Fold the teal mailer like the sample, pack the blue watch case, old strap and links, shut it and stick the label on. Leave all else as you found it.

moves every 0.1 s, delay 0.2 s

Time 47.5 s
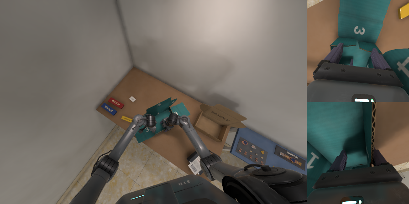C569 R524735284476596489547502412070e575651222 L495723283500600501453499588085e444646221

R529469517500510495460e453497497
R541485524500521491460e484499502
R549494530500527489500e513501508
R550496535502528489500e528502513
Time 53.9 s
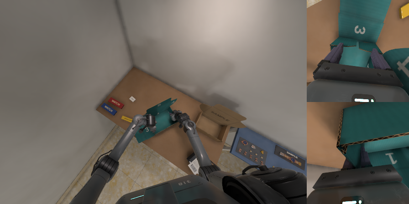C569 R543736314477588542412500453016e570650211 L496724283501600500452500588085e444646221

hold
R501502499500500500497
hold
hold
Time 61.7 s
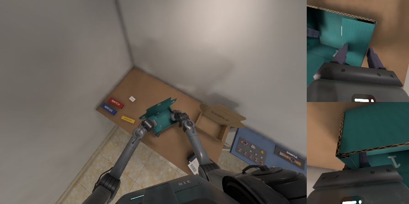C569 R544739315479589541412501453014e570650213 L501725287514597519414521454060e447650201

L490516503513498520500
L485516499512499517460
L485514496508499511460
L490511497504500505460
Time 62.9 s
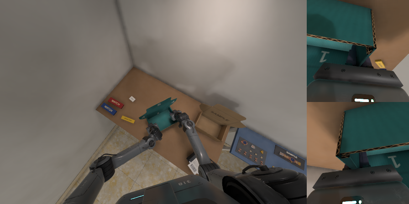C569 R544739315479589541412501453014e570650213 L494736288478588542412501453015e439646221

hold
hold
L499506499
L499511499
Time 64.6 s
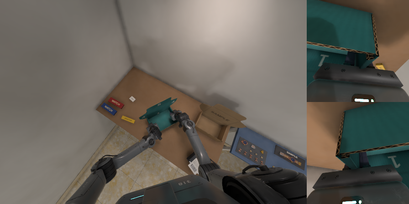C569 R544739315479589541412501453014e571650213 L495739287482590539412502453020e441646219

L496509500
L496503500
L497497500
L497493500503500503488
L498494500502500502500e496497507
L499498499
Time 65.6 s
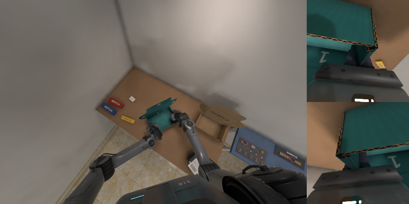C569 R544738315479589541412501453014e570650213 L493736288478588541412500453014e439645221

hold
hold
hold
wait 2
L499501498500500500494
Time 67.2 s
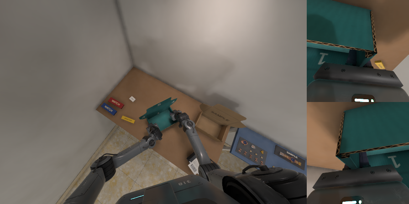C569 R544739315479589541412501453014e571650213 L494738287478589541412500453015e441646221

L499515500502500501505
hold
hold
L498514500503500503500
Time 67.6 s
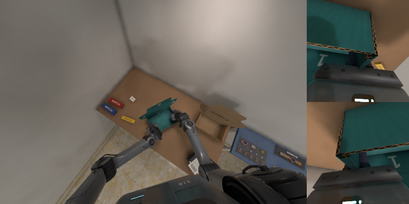C569 R544739315479589541412501453014e571650213 L494739287479590539412501453015e441646220

L498515500
L497516500
L497516500
hold
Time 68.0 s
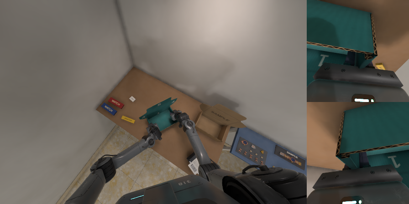C569 R544739315479589541412501453014e571650213 L494739287482590539411502454020e441646220

hold
L496509500
L495503500
L495497500
L495493500503498504490
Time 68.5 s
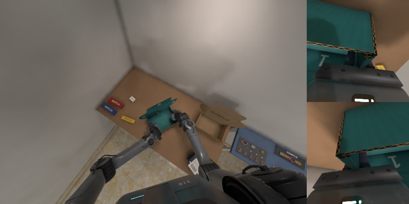C569 R544739315479589541412501453014e571650213 L494739287482590539411502454020e440646219

L497494500
hold
hold
L498501499
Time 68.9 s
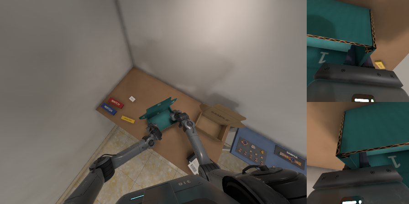C569 R544738315479589541412501453014e570650213 L493736287478589541412500453019e439646220

L498505499
L498509499
L498513499500500500500
L498514498
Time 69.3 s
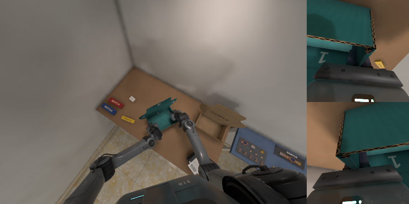C569 R544739315479589541412501453014e570650213 L493737287478588541412500452014e440646221

hold
L497511499
hold
hold
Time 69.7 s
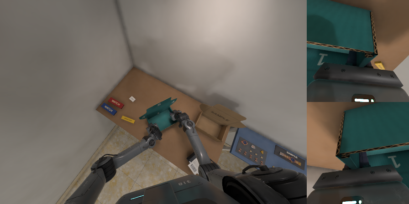C569 R544739315479589541412501453014e570650213 L493739287478589540412500452014e441646220

L497513499
L497515499501500501510
L497515499502500501506
hold
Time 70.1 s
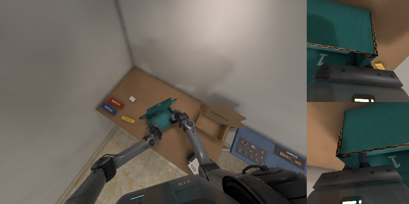C569 R544739315479589541412501453014e571650213 L494739287479589540412500452014e441646220

hold
hold
L495515499
L495516500
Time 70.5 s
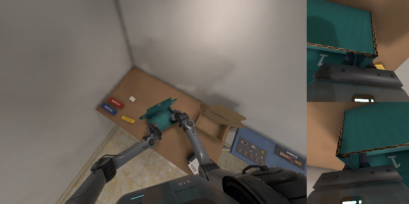C569 R544739315479589541412501453014e571650213 L494739287480590540412501453024e441646219

L495516500
hold
hold
L495514500503500504492
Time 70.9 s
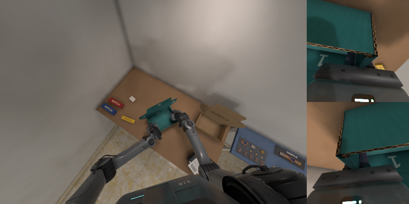C569 R544739315479589541412501453014e571650213 L494739287481590539412502453020e441646219

R499505499 L496507501
R499502501 L496500503
R499501503501504501500 L494499510503503504500
R499501504502508501500 L493500519503508502500
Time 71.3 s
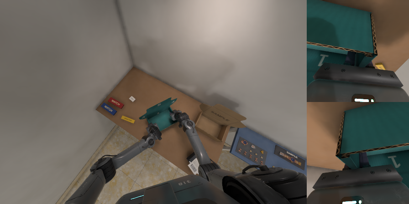C569 R544738315479589540412501453014e570650213 L494739287480590539412501453015e440646219

R498502505502511501500 L489501527502511501500e492493513
R497502504501514501500 L487502531501514501500
R495502505501515501500 L486502534501515501500
R494502505501515501500 L488502534501515500500
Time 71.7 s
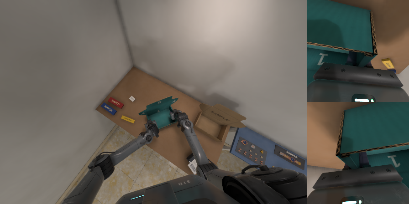C569 R544738317484589543406501465014e568650213 L491738296484589543406500465014e438645223

R495502504501515500500 L489502535501515500500
R494502505501515500500e480499505 L490502535501515500500
R492503505501514500500 L491502536501514500500
R491503505501514501500 L491502536501514500500
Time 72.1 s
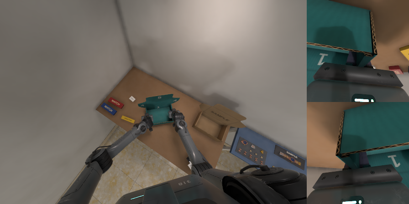C569 R543738319495589546401501488014e562650214 L486738311494589546401500487014e436642229

R490503505501515501500 L493502537501515500500
R489503505501515500500e486498514 L493502536501515500500
R490503505500512500500e492499514 L495502530501512500500
R492503504500509500500e495500511 L497502522501509500500
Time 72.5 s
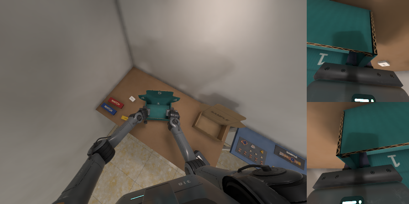C569 R540738322505588546401500511014e553649217 L483738327505589546401500510014e439636240

R495503501501505500500e497500506 L499502511
hold
L500502499501500500500
hold
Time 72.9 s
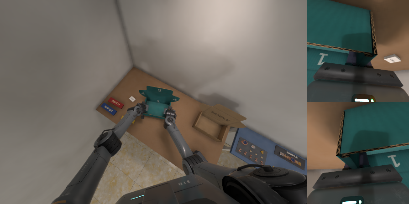C569 R538738324510588546402500522014e551649222 L482738335510589545402500521014e449630249

hold
R496503497 L498502497501499500500 B501499498
R494503496500499500500 L496502495 B503498496
R494503495 L495502494501499500500 B503498496
R496503497
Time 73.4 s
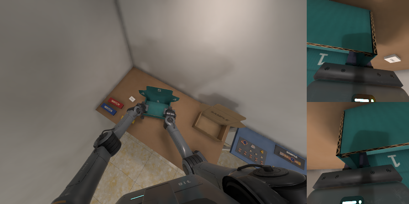C569 R537738324510588545402500521014e551649222 L481738335510589545402500521014e448630248

hold
R498503498501500500500
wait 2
R500498499500500500512 L500498499500500500512
R500497499 L499497499
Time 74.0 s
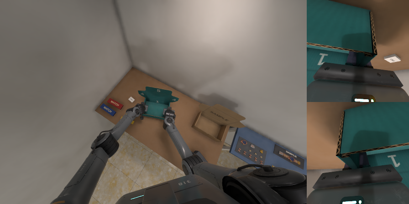C569 R536738323510588546402500521014e551649222 L480738334509589545402500521014e445631247

L500497500
R500499500
hold
hold
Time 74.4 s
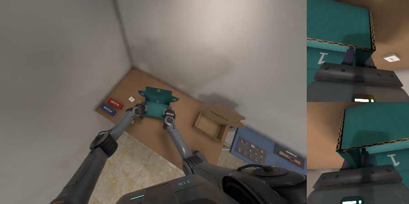C569 R536737323510588546402500521026e551649221 L480737334509589545402500521026e443631247

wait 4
L500500501
hold
L500500501
hold
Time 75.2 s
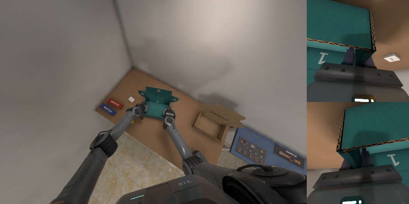C569 R536737323510588546402500521026e551649221 L480737334509589545402500521026e443631247

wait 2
R499500500 L499500499
L498500499 B501499499
R498500499 L498501499
R500500500
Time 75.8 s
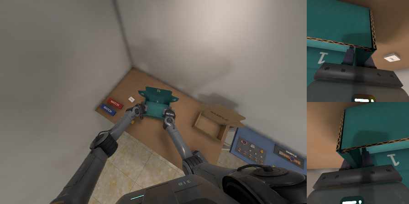C569 R536737323510588546402500521026e551649221 L480737334510589545402500521026e443631247

hold
L500500499
hold
L500500500
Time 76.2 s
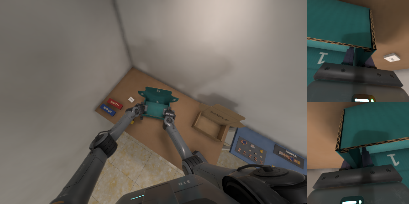C569 R536737323510588546402500521026e550649221 L479737334509589545402500521026e443631247

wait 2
R499487493e505501489 L499487494
R497473486e514502481 L497473487
R494467482500499500500e515501479 L495467482500501500500
R496464484499497500500 L497464483499504501500
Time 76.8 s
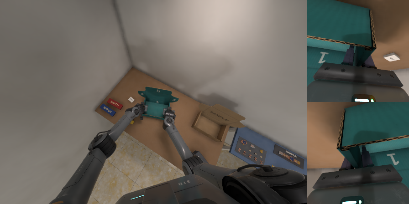C569 R536735322510588546402501521026e551649219 L480735333510589545402500521026e439632245

R497463488498490499500 L492466485498510503500
R496464493497481497500 L481473485497519505500
R494469494496476496516 L468484479496524506540
R491476493496474496500 L455494473496523507540
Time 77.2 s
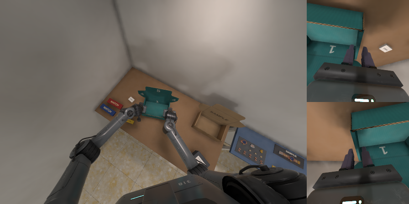C569 R534719315507589545401501514026e558649210 L477720326511589543404498528026e421632239

R489482490495474497500 L447500467496522506540e456481486
R489484489495474497500 L446502465496522506540
R489483491496474496500 L445501466496522506531
R489483490496475496500 L447501466496521506500
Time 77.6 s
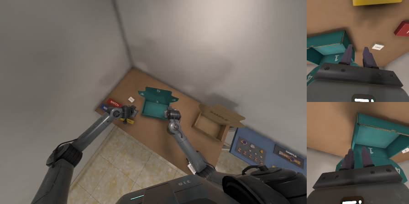C569 R530708311496592540403506476027e567650209 L459716314515593534419492559041e403625235

R488483490495475497500 L446501466496521506500
R488483490495474497500 L446502466496521506500
R487483490495474497500 L446501467496521506500
R488483490495474497500 L447501466496521506500
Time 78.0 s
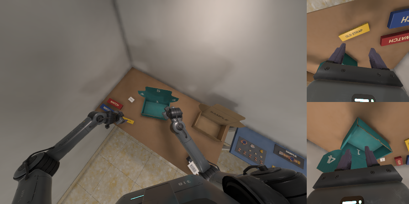C569 R526700307487595530420509440042e570650209 L435716299516596524444489582072e388616226

R488482490495474497500 L446501466496521506500e480478485
R488483489496475496500 L446501466496521506500e483479486
R489483490496475496500 L447501467496521506500e485480484
R489484490495474497500 L448502466496521506500
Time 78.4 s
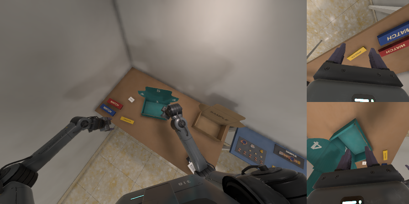C569 R520693302483597517451506413042e564650210 L411717284513598513474490596072e378607218

R488483490495474497500 L446504466496521506500
R488483490495475496500 L446507467497519506500
R491487492496481497500 L448511467497517505500
R496494496498491499500 L449515467497516504500
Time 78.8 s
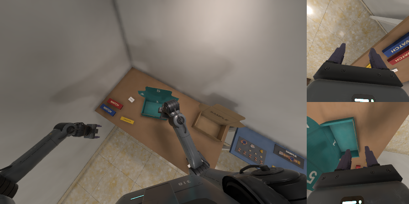C569 R515685298484599504488502401042e558650214 L388718269507600504506495600072e372599211

L461514474498512504500
L482507488
hold
hold
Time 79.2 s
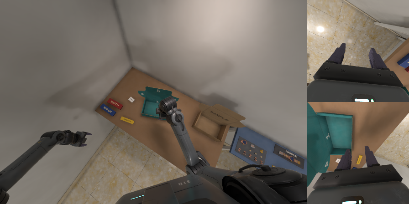C569 R513682296486599498506499400042e555650217 L367723256500600500529500596072e370598207

hold
hold
B501500499
L500500500 B508496490
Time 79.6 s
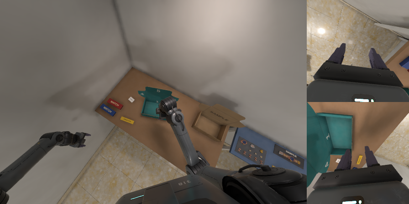C569 R513682296486599498506499400042e555650217 L366724255500600500530500595072e370598207

B519490473
B531483456
B540478444
B544476440
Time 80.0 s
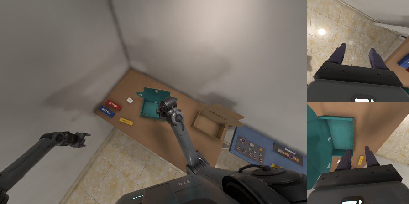C569 R512682295486599497506498400042e555650217 L365723255500600500530500595072e370598207

B541477443
B533481454
B521488470
hold
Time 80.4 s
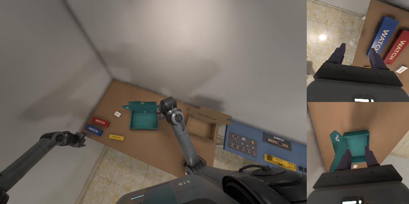C569 R513682296486599498506499400042e555650216 L366724256500600500530500595072e370598206

hold
hold
hold
hold
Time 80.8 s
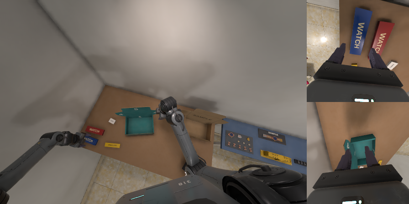C569 R513682296486599498506498400042e555650216 L366724255500600499530501595072e370598207

hold
R500501502 L499502500
R499503515 L494513503
R498505528 L489525506
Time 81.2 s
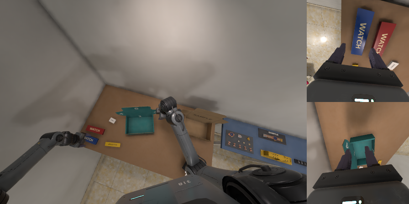C569 R513682296486599498506499400042e555650217 L366724255500600500530500595072e370598207

R497507532 L489529507500501500500
R496508528 L491528505
R497506516 L495525501
L498520500
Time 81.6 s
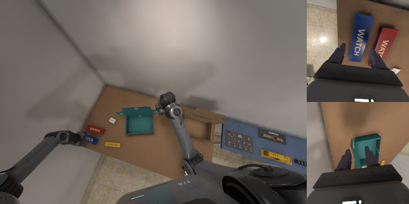C569 R512685307486599498506498400042e551649227 L362734258500600500530500595072e377607214

L500512499
hold
hold
L499500500500500500474
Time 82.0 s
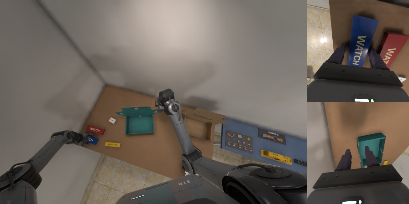C569 R511686310486599498506498400042e551649228 L361741258500600500531500595072e381612217

L500500500
hold
hold
hold
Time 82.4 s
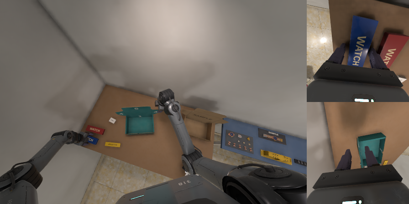C569 R511686310486599498506499400042e551649228 L361741258500600500531500595070e381612217

hold
L500498500
L501487501500500500496
L504474502
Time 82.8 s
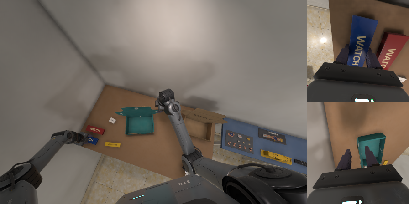C569 R511686310486599498506499400042e551649228 L361741258500600500531500595050e381612217

L509466503
L514466503
R500500500 L511478503
hold
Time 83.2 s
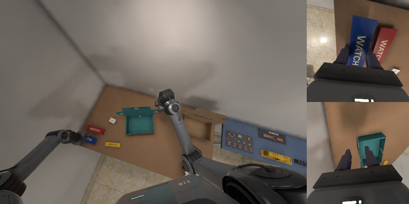C569 R511686309486599498506498400042e551649228 L364730259500600500531500595050e375605212

hold
hold
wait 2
L524492501500496500500
L548483503500492500500
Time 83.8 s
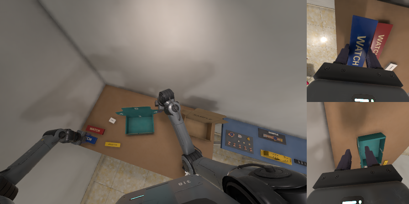C569 R511686309486599498506499400042e551649228 L366726259500600500531500595050e373601210

L557480503500491500500
L556481503500491500500e498496500
L556481504500492500500
L556482506500492499500
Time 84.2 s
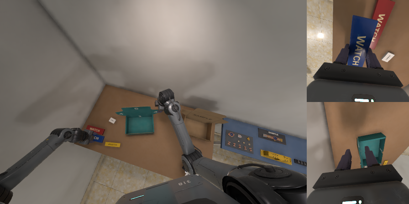C569 R511686309486599498506498400042e551649228 L385719260500600500520500598050e371599208

L556487511501493499500
L555492517502494500500
L555496523503495500500
L554499526504496500500
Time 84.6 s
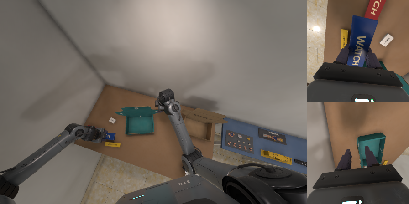C569 R511685309486599498506499400042e551649228 L410713264500600501509499600050e373601211

L553499526504497499500e523518530
L553499525504497499500e526516531
L553499527504496500500
L553500526504496500500
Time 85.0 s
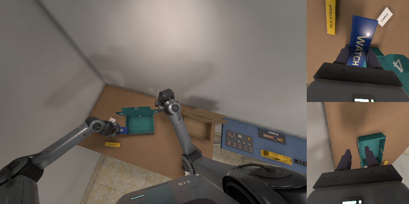C569 R511685309486599498506499400042e551649228 L433712275500600507503493600050e381610223

L553499526504497500500
L551502525504497500500
L540515522503497500500
L526529516502498500500
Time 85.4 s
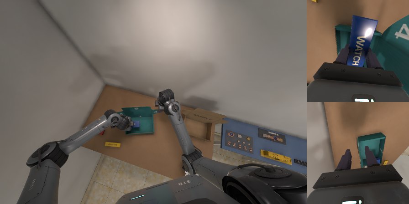C569 R511686309486599498506499400042e551649228 L457712286500599513497487599050e396618236

L511538510
L502540507
L498536505501500500500
L498529504e512506502
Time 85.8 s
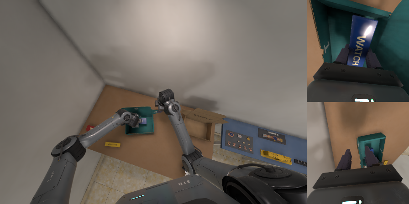C569 R511686309486599498506499400042e551649228 L467725293499599515494485599050e410624242

L498524503e511504503
L499519503500500500510
L500511501500500500507
hold
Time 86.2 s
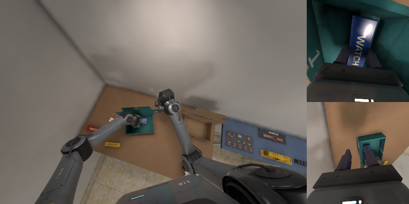C569 R511685309486599498506499400042e551649228 L466738295499599515494484599050e417627243

hold
L499500500
hold
hold
